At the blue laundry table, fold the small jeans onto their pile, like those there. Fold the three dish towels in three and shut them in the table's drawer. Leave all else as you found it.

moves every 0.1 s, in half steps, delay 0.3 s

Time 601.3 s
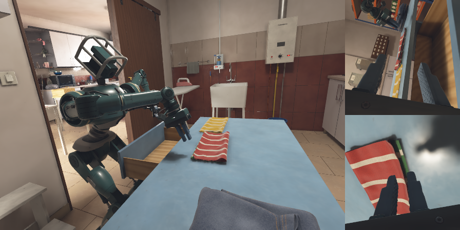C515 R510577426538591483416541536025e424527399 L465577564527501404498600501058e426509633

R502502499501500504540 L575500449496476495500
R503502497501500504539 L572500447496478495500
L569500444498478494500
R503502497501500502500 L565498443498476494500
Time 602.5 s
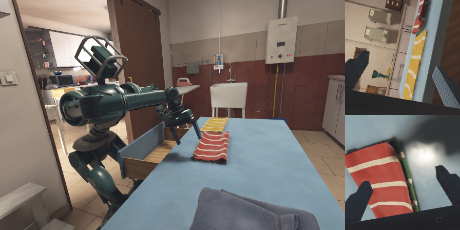C515 R512578425531594486413534537095e427528401 L507577527570499428501600500095e455545630

R505504496 L531504420510476514500
R505504496503500503500 L529502429511480516500
R505502496502500506500 L529502437510482520500
R505502496502500508500 L531500443514486525500
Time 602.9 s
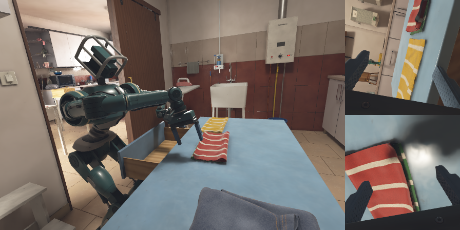C515 R513579424527596488412530538095e428529403 L514577509580510441490599504095e476557611

R505504496504500507500 L530498445516490526500
R507504496504500505500 L528494448517492528500
R507504494502500506500 L528494452515492529500
R507504494502500508500 L527494457515492529500e528466431
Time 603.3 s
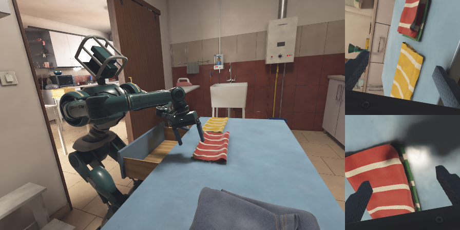C515 R514579423523597490411525538095e431530405 L521577495584529453474596512095e487557592

R507504496502500508500 L526496461515492529500
R505502496502500506500 L524498468517492530500
R505502496502500506500 L522502475515494531500
R505504494502500506500 L520504477513496530500
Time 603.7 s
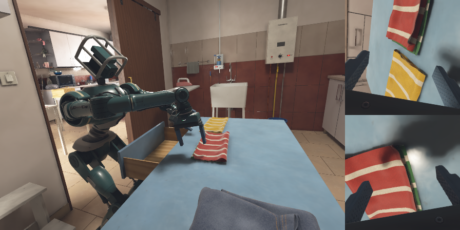C515 R516580422518598493410519539095e433530408 L527576485577551463453586521095e493551577

R505504496501500504500 L519506480513498530500
R505502496503500503500 L517504480513500531500
R505502496503500503500 L518504482513500531500
R503502497501500504500 L518506482513498530500
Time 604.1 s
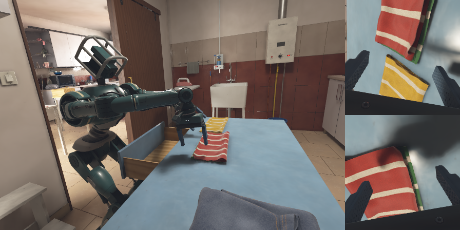C515 R517581421514599494409515539095e436531411 L532577479564571473434570528095e495546566

R503502497501500504500 L516506485511498530500
R505502496501500504500 L515504487511500530500
R505502496502500506500 L513506488513500530500
R503502497502500506500 L511508488513500530500
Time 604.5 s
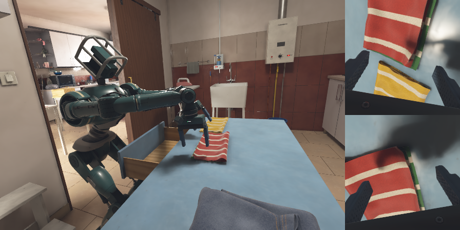C515 R517581420511599496409512539095e437531413 L535579475545587481420549534095e495543555

R503502497501500504500 L510508493513500530500
R504502499501500504500 L509506495512498528500
L507506496509498524500
R502502499501500502500 L504506499507498517500
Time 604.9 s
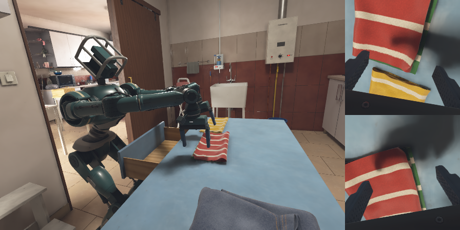C515 R518582419507600497408508539095e440532417 L538580472523597490411525538095e493540541

R501500498501500502500 L502504501505500511500
L502502501502500506500
hold
R500500500
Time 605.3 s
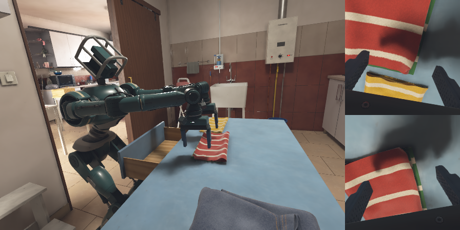C515 R519582419505600498408506539095e441532420 L539582471507600497408507539095e488537529

hold
hold
hold
R500504500 L500506500
